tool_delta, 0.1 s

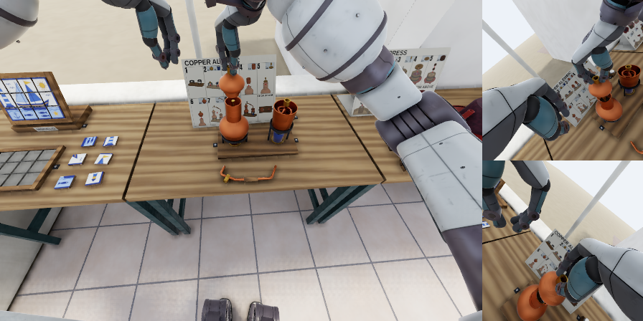R -31 262 535, 0 100 0, -41 0 91, 14, tips 22 41 153, 34 75 155, 8 76 154. L -197 217 486, 0 100 0, -27 -1 -96, 9, tips 21 -43 153, 34 -72 155, 9 -73 155. Base. Head 5 55. Camera 622, 0 82 58, 100 0 0

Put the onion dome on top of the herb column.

R500500500500500500487t500517495i498492497m501492497 L500500500500500500499t500500500i500499500m500500500 B500500500
